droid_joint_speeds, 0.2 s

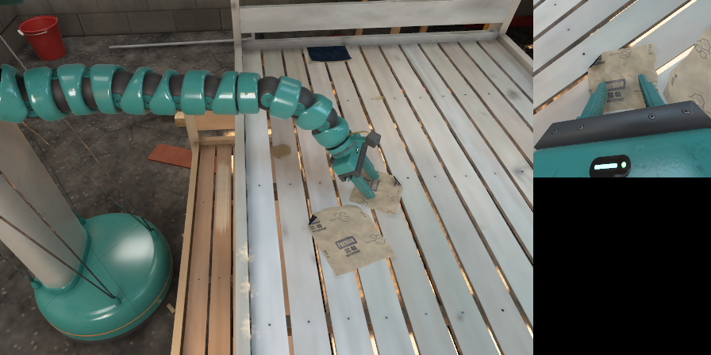R joints -21 29 15 1 -11 -18 18, 941 -255 465, 59 -25 -77, -39 -92 0, 55. Torso joints 580. Camera 661 -841 1144, 3 68 -73, 100 -6 -1

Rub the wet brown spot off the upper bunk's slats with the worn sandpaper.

[-0.82, 0.15, 0.57, -0.18, 0.33, 0.12, -1.05, 0.50, 0.000]
